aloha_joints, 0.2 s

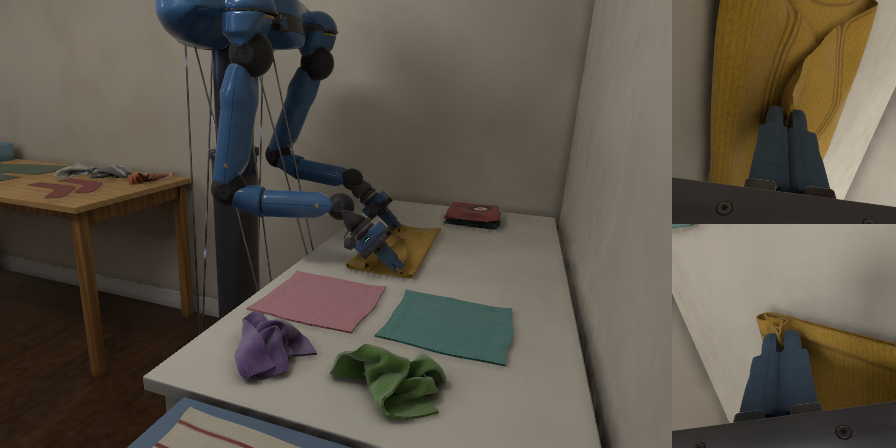R joints -12 -18 109 -14 -44 -72, 486 -164 825, 75 0 -66, -66 0 -75, 4. L joints -9 -33 119 -10 -39 -77, 393 193 831, 74 0 -67, 67 -1 74, 5. Torso joints 697. Base. Camera 751 -1348 1287, -34 90 -28, 93 36 2
[-0.149, -0.574, 2.085, -0.176, -0.684, -1.339, 0.05, -0.215, -0.308, 1.896, -0.236, -0.762, -1.257, 0.04, 0.697, 0.000, 0.000, 0.000]

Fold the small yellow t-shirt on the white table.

[-0.145, -0.577, 2.088, -0.171, -0.683, -1.346, 0.07, -0.215, -0.308, 1.896, -0.237, -0.761, -1.256, 0.00, 0.697, 0.000, 0.000, 0.000]
